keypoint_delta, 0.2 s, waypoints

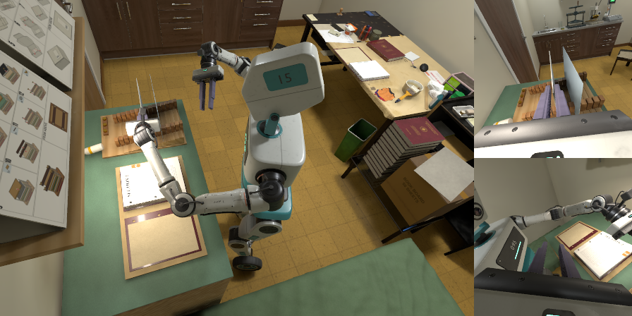R -39 764 813, 2 44 -90, -86 46 21, 30. L -334 903 867, -28 43 86, 95 0 30, 11. Base. Camera 1151, 9 80 59, 99 -12 0

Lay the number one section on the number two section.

R500500500 L496506513500501499500501499 B500500500
